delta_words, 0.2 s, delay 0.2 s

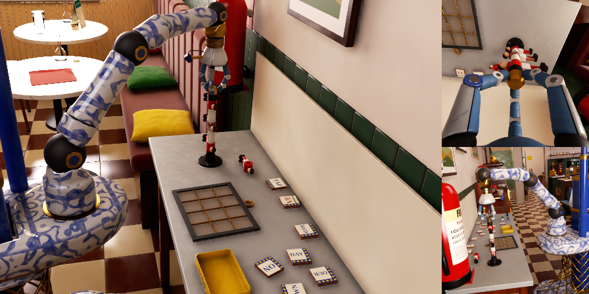R -4 557 1486, 0 100 0, 14 0 99, 25, tips 0 -21 145, 18 10 145, -18 9 145. Base. Camera 841, 2 46 89, 100 -4 0

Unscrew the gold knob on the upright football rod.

R up 1 near 1 ccw 49 close 15t500511495i483489491m517493491 B500500500
